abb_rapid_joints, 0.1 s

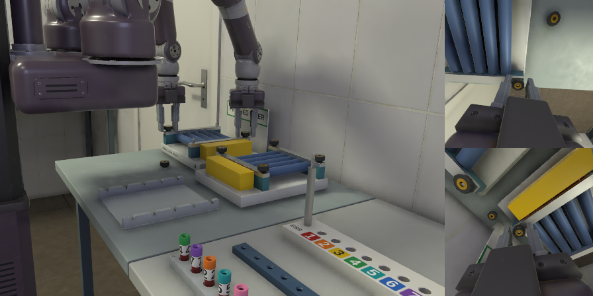R joints -32 63 15 59 0 43 149, 503 81 83, 1 0 -100, -89 45 -1, 33. L joints 12 14 60 97 4 8 -112, 332 244 83, 0 -1 -100, -99 12 0, 33. Torso joints 835. Base. Camera -159 -872 339, 51 82 -25, 86 -52 3
T_ROB_R: MoveAbsJ [-31.5,62.9,14.8,58.8,-0.3,43.1,148.7], vmax, fine, tool0;
T_ROB_R: g_MoveTo 33.3;
T_ROB_L: MoveAbsJ [11.7,14.5,60.4,96.8,3.6,8.2,-112.0], vmax, fine, tool0;
T_ROB_L: g_MoveTo 32.8;
Set_torso [834.7];
Set_base [0.0,0.0,0.0];

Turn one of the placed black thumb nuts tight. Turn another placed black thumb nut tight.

T_ROB_R: MoveAbsJ [-31.5,63.1,14.8,58.5,-0.1,43.1,123.5], vmax, fine, tool0;
T_ROB_R: g_MoveTo 39.3;
T_ROB_L: MoveAbsJ [11.6,15.8,58.8,97.8,3.8,7.4,-87.1], vmax, fine, tool0;
T_ROB_L: g_MoveTo 39.8;
Set_torso [835.8];
Set_base [-0.2,0.0,0.0];
